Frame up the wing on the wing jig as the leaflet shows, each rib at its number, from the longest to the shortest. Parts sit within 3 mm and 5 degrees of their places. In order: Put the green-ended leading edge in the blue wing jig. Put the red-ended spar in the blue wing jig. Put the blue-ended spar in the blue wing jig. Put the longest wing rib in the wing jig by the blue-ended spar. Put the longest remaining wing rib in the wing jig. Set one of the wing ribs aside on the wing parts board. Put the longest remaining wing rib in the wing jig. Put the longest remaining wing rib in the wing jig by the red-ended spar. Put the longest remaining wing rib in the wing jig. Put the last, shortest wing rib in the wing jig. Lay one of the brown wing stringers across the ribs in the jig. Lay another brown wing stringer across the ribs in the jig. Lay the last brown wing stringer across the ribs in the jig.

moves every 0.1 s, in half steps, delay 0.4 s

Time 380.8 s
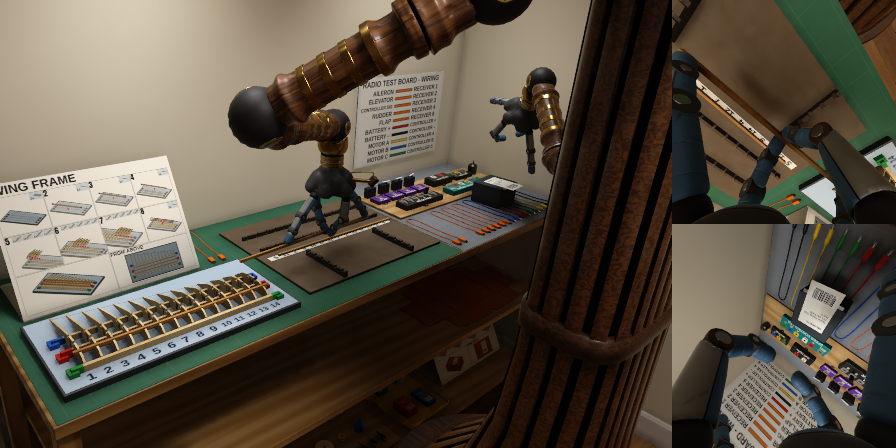C524 R649616723499577564406522472037t500471663i646500657m500528663r354500658e651610585 L496654596500600501570501429000t500509677i639500663m500491678r361500663e465555496

L404498409
L404498410498502500500e503466430
L404500409e503464438
L404498409e506466441
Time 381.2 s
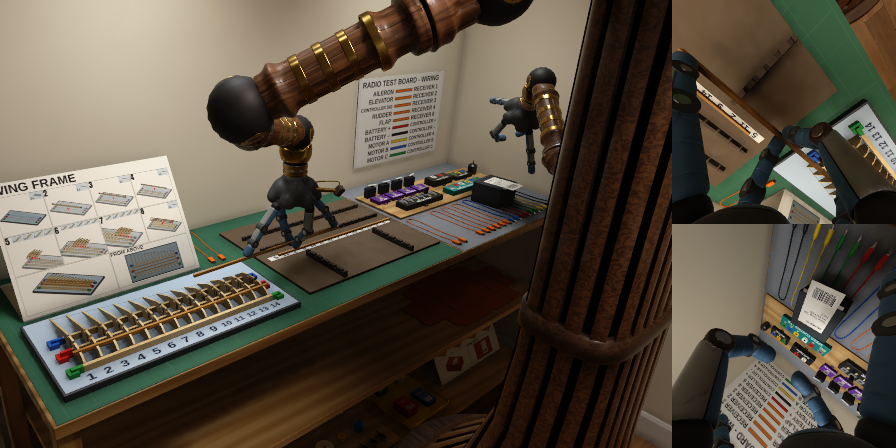C524 R649616723499577564406522472037t500471663i646500657m500528663r354500658e651610585 L474654576500600501569501428000t500509677i639500663m500491678r361500663e463547475

L404498409e508470445
L409498412e509474455
L417502420e509484465
L430506433e507492478
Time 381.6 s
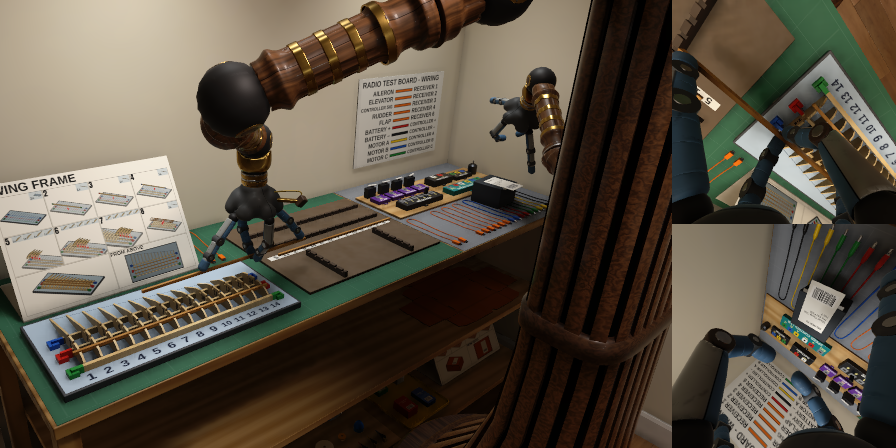C524 R649616723499577564406522472037t500471663i646500657m500528663r354500658e651610585 L452654556500600500568500427000t500509677i639500663m500491678r361500663e464539460

L453518455498502502500e505502493
L476526475e503512503
L494524491e502516508
L500514500e500510508
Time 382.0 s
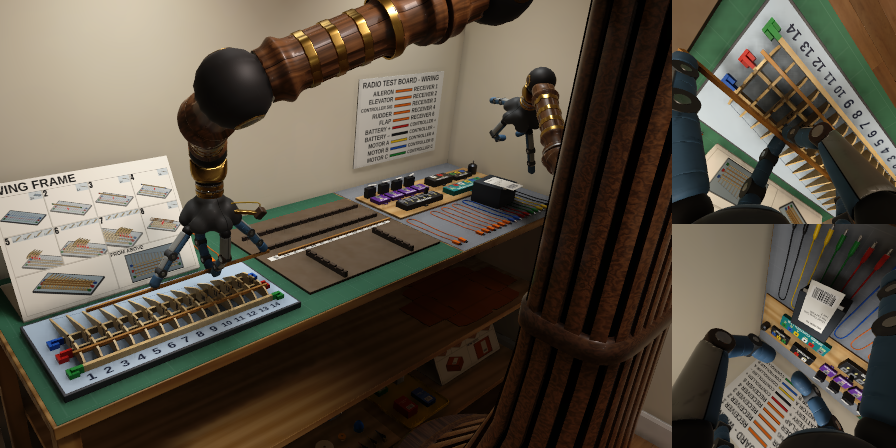C524 R649616723499577564406522472037t500471663i646500657m500528663r354500658e651610585 L432655537501600500568500427000t500509677i639500663m500491678r361500663e467535451

L502504502500500500500
hold
L504498499
hold
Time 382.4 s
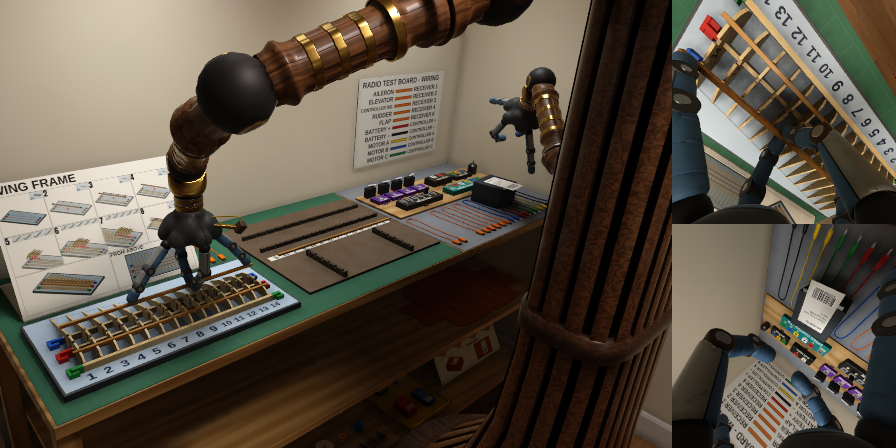C524 R649616723499577564406522472037t500471663i646500657m500528663r354500658e651610585 L427660532500600500568500426000t500509677i639500663m500491678r361500663e467537451

hold
hold
hold
hold
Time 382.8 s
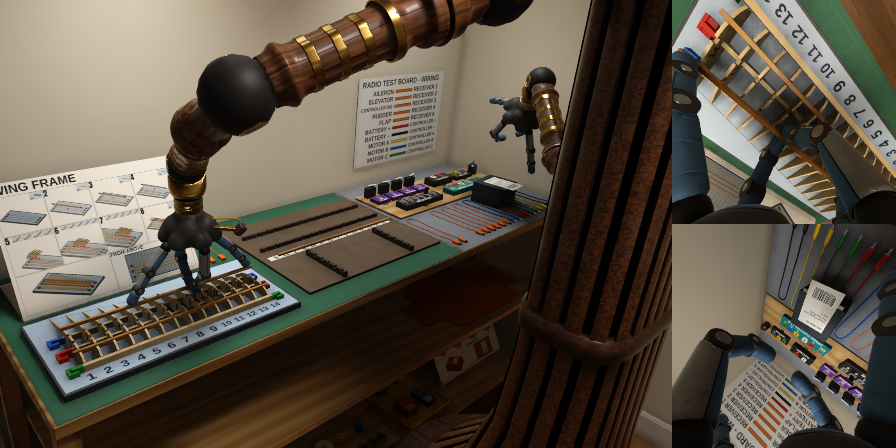C524 R649616723499577564406522472037t500471663i646500657m500528663r354500658e651610585 L427661532500600500568500426000t500509677i639500663m500491678r361500663e467538451

L505496503
hold
L504496501
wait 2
L502508498500500498500
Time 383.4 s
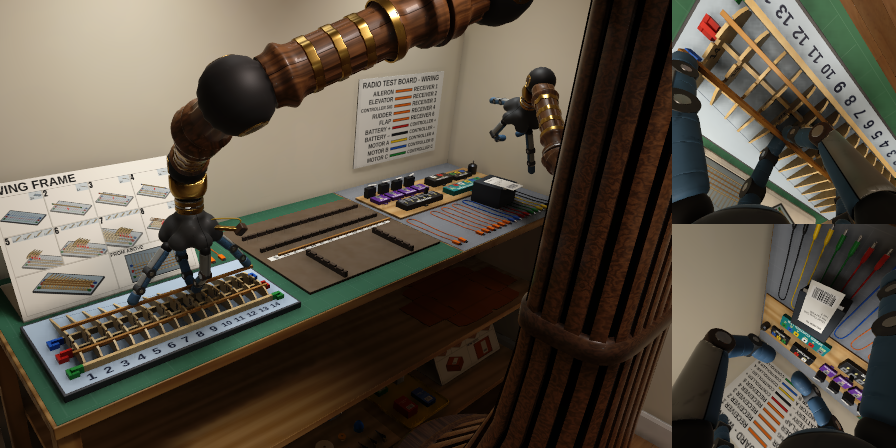C524 R649616723499577564406522472037t500471663i646500657m500528663r354500658e651610585 L427661533500600500567500426000t500509677i639500663m500491678r361500663e467538451

L502518498498500498500
L502516500
L502510500
L502506500
hold
